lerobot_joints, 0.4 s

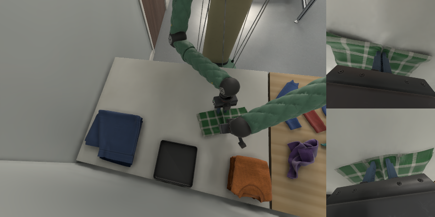R joints 19 9 -39 99 15 -96 22, 694 20 16, 20 6 -98, -31 95 0, 29. L joints 79 21 -116 76 99 -62 -110, 792 52 15, -20 -7 -98, 31 -95 0, 3. Torso joints 858. Base. Camera 1038 -136 881, -32 -19 -93, -21 97 -13
{"right_j1.pos": 19.0, "right_j2.pos": 9.3, "right_j3.pos": -38.6, "right_j4.pos": 98.8, "right_j5.pos": 14.7, "right_j6.pos": -96.1, "right_j7.pos": 22.2, "right_grip.pos": 26, "left_j1.pos": 78.6, "left_j2.pos": 21.3, "left_j3.pos": -115.9, "left_j4.pos": 76.4, "left_j5.pos": 98.7, "left_j6.pos": -61.6, "left_j7.pos": -109.7, "left_grip.pos": 3, "t1.pos": 857.9, "forward.pos": 0.0, "left.pos": 0.0, "turn_left.pos": 0.0}

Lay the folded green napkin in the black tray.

{"right_j1.pos": 19.0, "right_j2.pos": 9.3, "right_j3.pos": -38.6, "right_j4.pos": 98.7, "right_j5.pos": 14.7, "right_j6.pos": -96.1, "right_j7.pos": 22.2, "right_grip.pos": 32, "left_j1.pos": 78.4, "left_j2.pos": 21.3, "left_j3.pos": -115.9, "left_j4.pos": 76.3, "left_j5.pos": 98.7, "left_j6.pos": -61.5, "left_j7.pos": -109.7, "left_grip.pos": 4, "t1.pos": 857.6, "forward.pos": 0.0, "left.pos": 0.0, "turn_left.pos": 0.0}
